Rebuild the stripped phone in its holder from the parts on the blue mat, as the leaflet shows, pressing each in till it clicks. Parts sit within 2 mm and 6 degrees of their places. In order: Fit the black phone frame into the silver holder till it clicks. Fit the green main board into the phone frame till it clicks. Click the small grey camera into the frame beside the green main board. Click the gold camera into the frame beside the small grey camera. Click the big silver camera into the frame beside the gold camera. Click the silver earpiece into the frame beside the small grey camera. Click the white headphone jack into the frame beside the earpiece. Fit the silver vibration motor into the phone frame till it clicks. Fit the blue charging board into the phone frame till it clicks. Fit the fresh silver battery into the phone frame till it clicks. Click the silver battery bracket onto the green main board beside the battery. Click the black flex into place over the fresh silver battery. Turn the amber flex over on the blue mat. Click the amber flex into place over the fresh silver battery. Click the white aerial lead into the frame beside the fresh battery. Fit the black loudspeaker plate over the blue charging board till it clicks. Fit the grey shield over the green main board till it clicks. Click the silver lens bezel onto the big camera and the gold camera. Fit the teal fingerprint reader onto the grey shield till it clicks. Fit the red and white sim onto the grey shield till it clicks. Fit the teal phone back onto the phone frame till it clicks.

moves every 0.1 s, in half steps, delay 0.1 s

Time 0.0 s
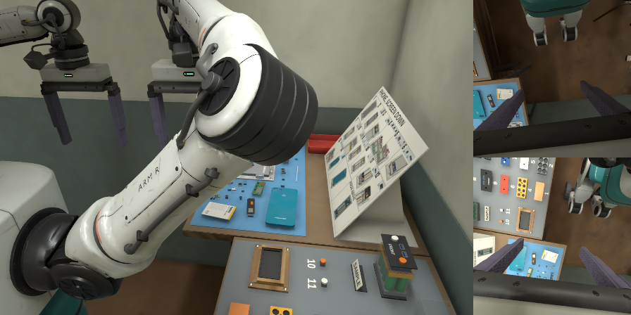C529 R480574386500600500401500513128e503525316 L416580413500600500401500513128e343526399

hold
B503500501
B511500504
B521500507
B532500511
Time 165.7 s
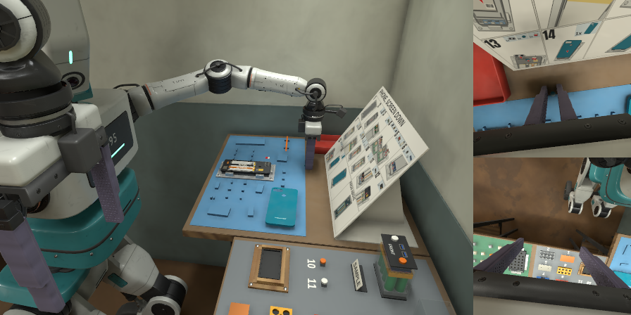C529 R452574321500600500514500599128e382525299 L556643486500600500483500401021e482566499

hold
L500500500500500500497
hold
L500500500500500500497
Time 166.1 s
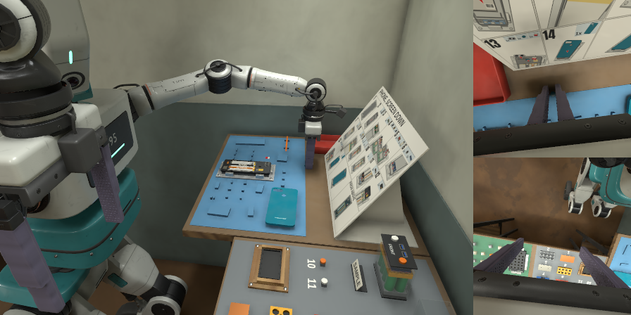C529 R452574321500600500514500599128e382525299 L556643486500600500483500401015e482566499

hold
L500500500500500500497
hold
hold
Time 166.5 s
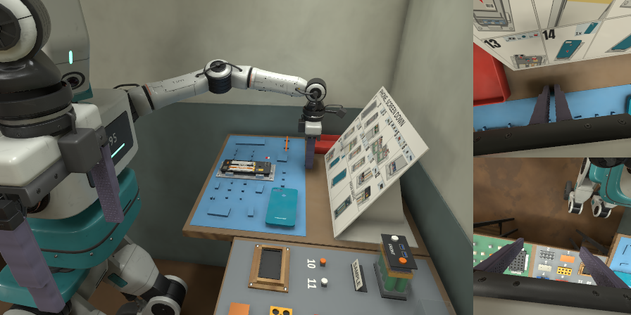C529 R452574321500600500514500599128e382525299 L556643486500600500483500401011e482566499

hold
L500496500
L500486500
L490480497
L470482493
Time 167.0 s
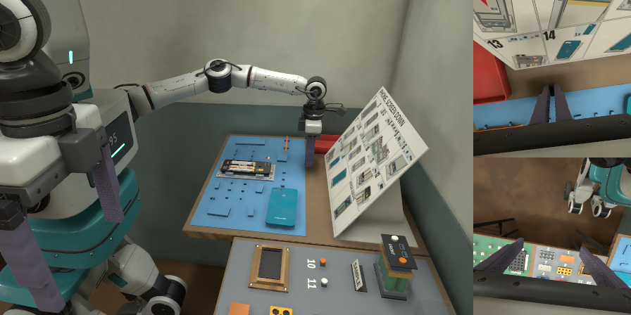C529 R452574321500600500514500599128e382525299 L556641486500600500483500401011e482566499

L445484487
L420480482e450470573
L406480477e443478575
L403484474
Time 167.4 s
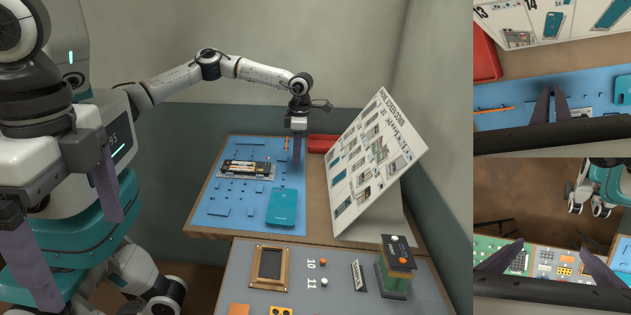C529 R452574321500600500514500599128e382525299 L542637483501600500483500401011e475559511

L404490475
L409498479
L424502482
L448504487
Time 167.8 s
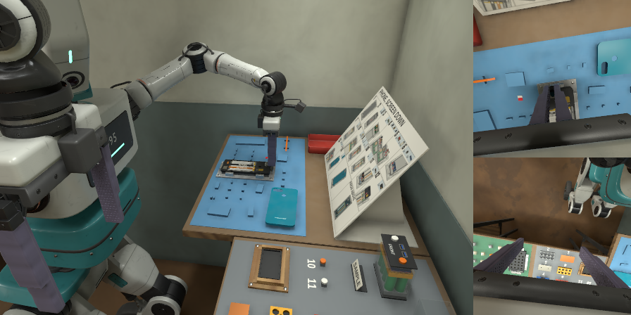C529 R452574321500600500514500599128e382525299 L520635478501600500483500401011e462557526

L469504492
hold
hold
hold
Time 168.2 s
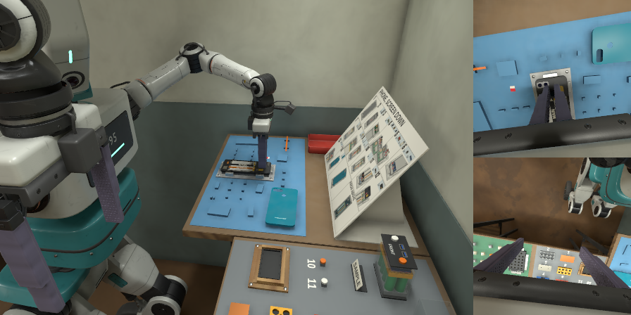C529 R452574321500600500514500599128e382525299 L516635477500600500483500401011e460557527

hold
L500504500
L500506500500500500506
hold
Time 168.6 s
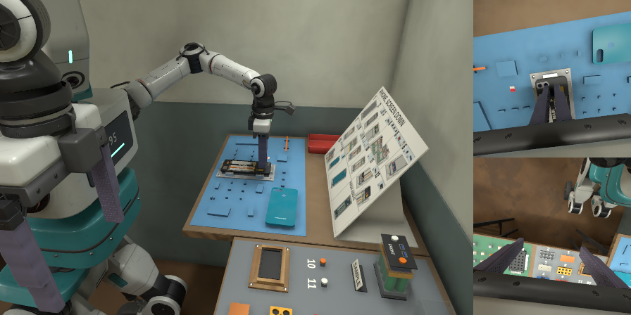C529 R452574321500600500514500599128e382525299 L516636477500600500483500401011e460558527

L500502500
hold
L498500499
L492496501
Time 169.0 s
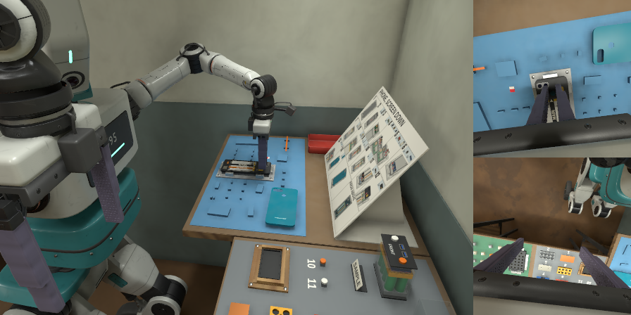C529 R452574321500600500514500599128e382525299 L516636477500600500483500401017e460558527

L486492502
L489494502
hold
hold
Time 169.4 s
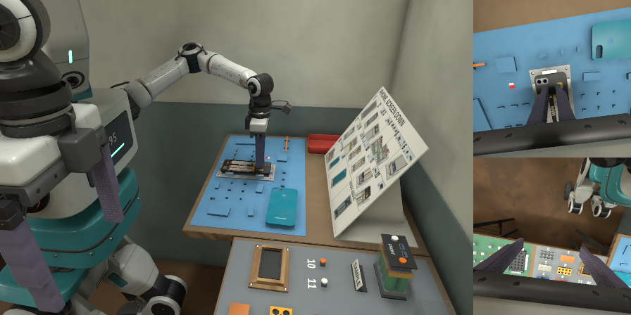C529 R452574321500600500514500599128e382524299 L514635478500600500483500401017e459558528

L500500500500500500497
hold
hold
L500500500500500500497
hold
